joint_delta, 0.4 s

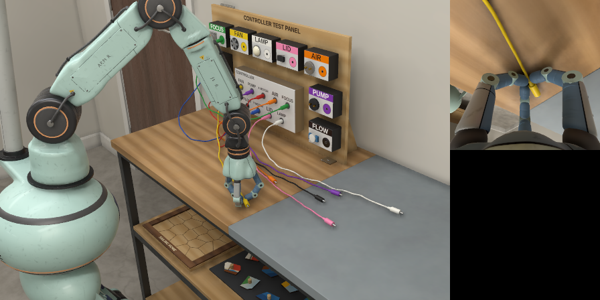R joints 31 39 114 10 22 39, 364 -236 -1, 0 0 -100, 18 -98 0, 7, tips 0 -2 133, 14 9 133, -13 7 132. Torso joints 290. Base. Camera -433 -1264 828, 53 72 -45, 79 -62 -7

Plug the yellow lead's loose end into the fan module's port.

R500501500500499500501t500516486i478486482m522488483 B500500500
